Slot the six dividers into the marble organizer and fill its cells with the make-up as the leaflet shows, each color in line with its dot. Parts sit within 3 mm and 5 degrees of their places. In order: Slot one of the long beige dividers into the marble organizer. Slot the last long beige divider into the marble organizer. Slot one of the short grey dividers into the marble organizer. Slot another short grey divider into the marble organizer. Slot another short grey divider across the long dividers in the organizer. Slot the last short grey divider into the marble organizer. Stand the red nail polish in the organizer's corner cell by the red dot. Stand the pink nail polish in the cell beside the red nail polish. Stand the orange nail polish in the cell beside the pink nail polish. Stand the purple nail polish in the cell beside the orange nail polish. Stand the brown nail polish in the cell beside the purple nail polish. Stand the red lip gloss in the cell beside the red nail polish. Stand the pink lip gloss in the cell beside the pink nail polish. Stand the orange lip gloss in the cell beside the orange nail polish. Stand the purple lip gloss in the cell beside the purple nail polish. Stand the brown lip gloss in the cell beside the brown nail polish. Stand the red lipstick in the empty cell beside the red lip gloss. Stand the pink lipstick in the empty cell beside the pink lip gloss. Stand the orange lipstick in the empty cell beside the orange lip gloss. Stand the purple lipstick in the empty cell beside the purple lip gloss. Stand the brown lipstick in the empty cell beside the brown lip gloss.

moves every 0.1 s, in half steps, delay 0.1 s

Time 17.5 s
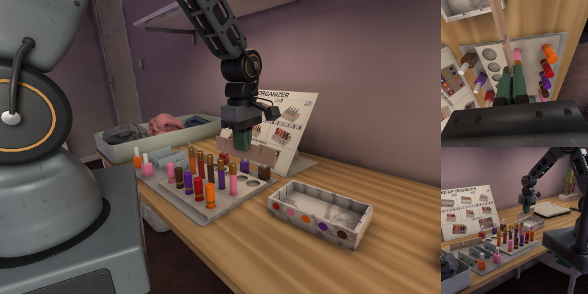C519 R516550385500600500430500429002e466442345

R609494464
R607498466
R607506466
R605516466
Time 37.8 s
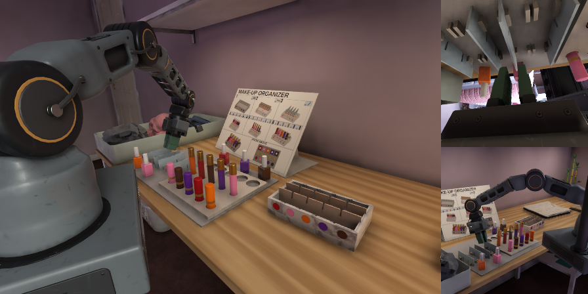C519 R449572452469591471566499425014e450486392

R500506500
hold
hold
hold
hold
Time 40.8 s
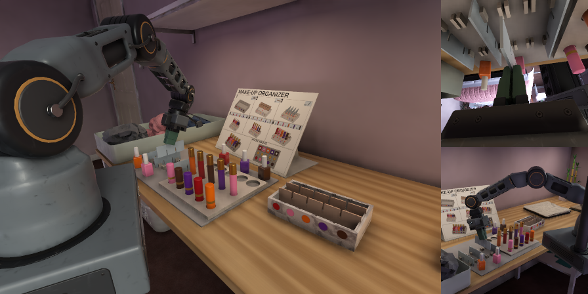C519 R449565451469591472566500425002e450481391

R553440460
R568452447
R577464439500498500500
R583474436
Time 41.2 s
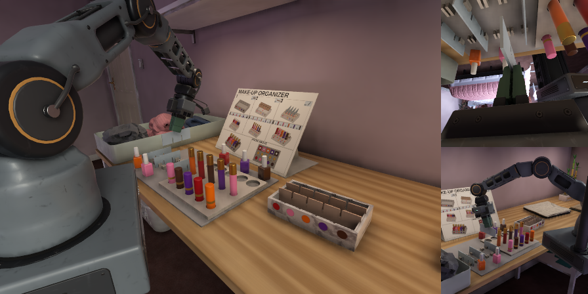C519 R459552444469591472567500426002e454469384

R584484434498498499500
R585490433
R585496433497498500500
R585496433499496502500
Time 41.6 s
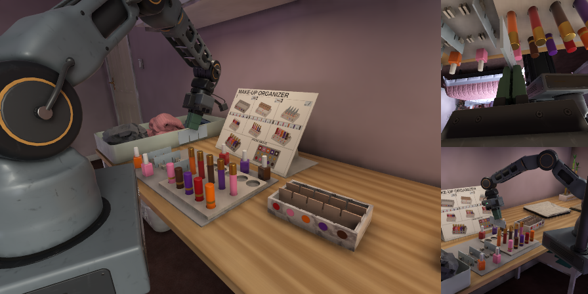C519 R477548430469591471568500426002e461462376

R585496433
R585496433
R587498434498498499500
R587496434
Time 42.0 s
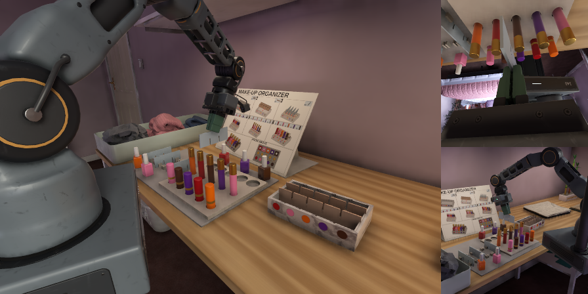C519 R495547415469590471569500427002e469459369

R585496433
R584496434501498498500
R586500435
R586502435498498499500
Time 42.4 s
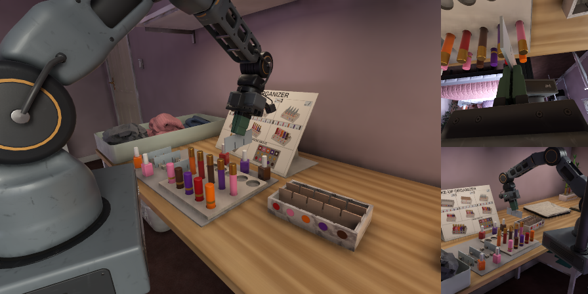C519 R513546401470590470570500428002e477459362

R585506433
R584514434500498500500
R579526438500498500500
R572538443
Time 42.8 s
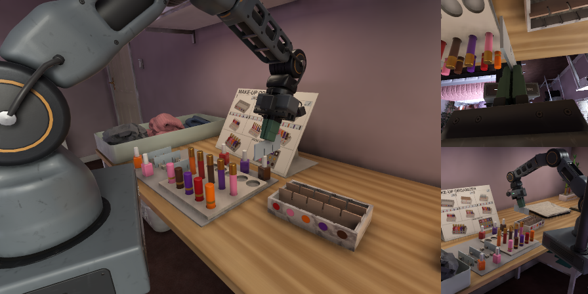C519 R531547387470590470570500429002e486462357

R556550456498498499500
R541558469
R523554485
R511544493
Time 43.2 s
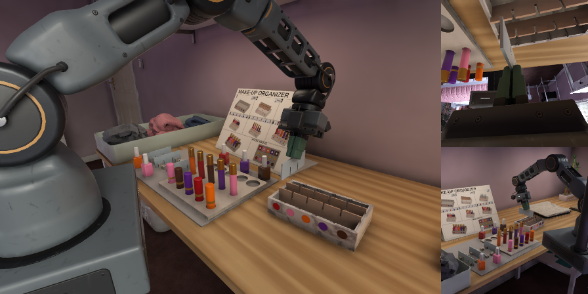C519 R544557377470590469571500430002e494471354

R504530498
R500518500
hold
hold
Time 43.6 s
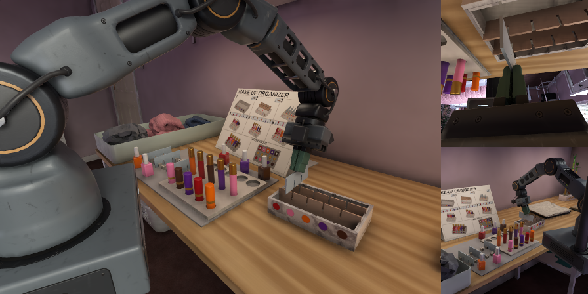C519 R545564376470590469571499430002e497475355

hold
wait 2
R500512500
R502522501500502500500
R502526501
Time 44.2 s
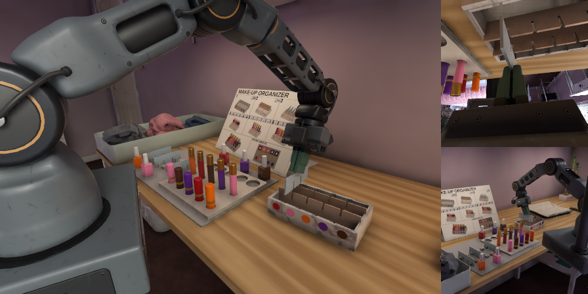C519 R545565376470590469571499430002e497475355

R500522500
R498516499
R500510500
R500506500
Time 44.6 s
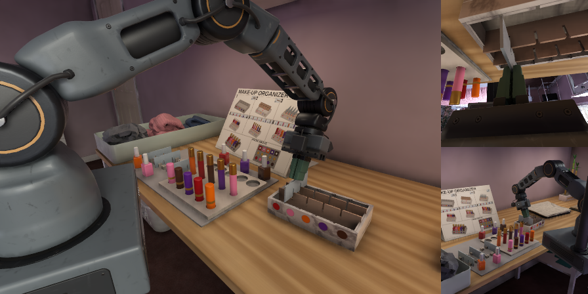C519 R545570376470590469571499429002e498478356

R500506500
hold
hold
hold
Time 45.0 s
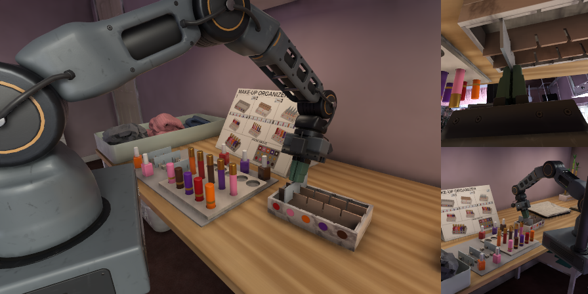C519 R545571376470590469571499429002e498479356

R500510500
R500520500
R500526500
R500526500
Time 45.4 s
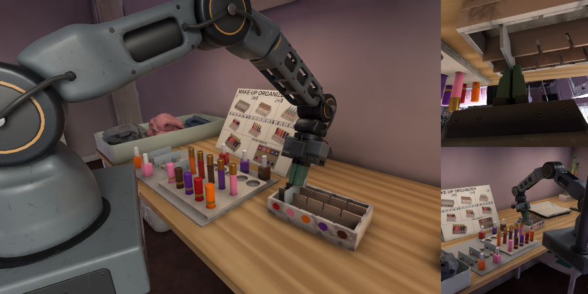C519 R545574376470590469571499429002e499480356

R500522500
R500514500
R500506500
hold
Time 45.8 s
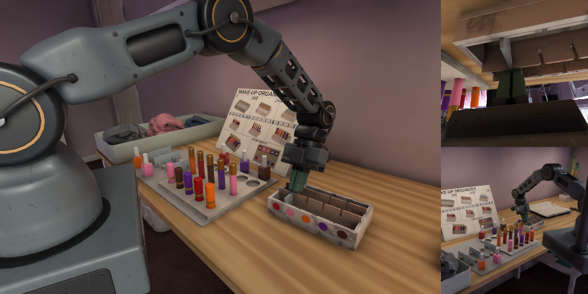C519 R545578376470590469571499429002e500483357

hold
R500504500500500500512
hold
hold
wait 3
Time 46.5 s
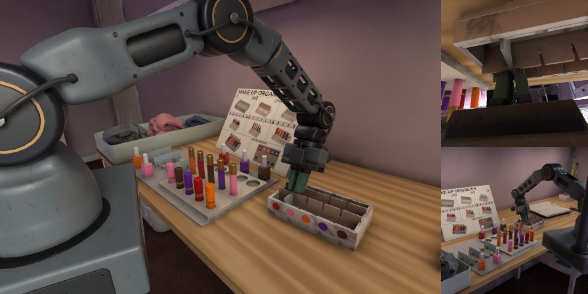C519 R545578376470590469571499429012e500483357

hold
hold
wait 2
R500490500
R498480499
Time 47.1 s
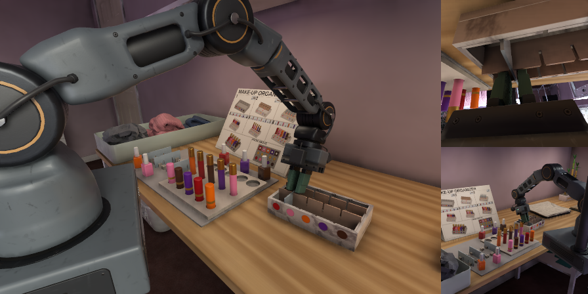C519 R545578376470590469571499429014e500483357

R495466503
R487456510
R470454525
R450458539
